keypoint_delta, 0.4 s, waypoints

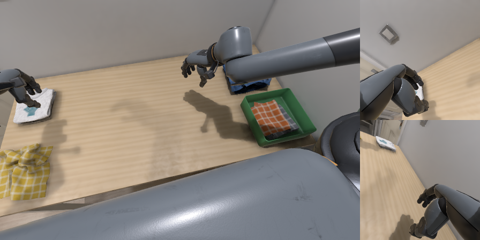R 54 473 419, 0 100 1, -71 -1 71, 55, tips 17 11 123, 27 82 125, 6 82 125, -16 83 121. L -442 413 292, -2 100 5, 42 5 -91, 37, tips 17 -20 123, 26 -73 125, 6 -74 124, -15 -73 121. Base. Camera 667, 0 89 46, 100 0 0

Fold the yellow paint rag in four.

R500500500503500497497500503t500500500i500500500m500500500r500500500 L436583393520498500484501487t500500500i500500499m500500500r500500500 B500500500
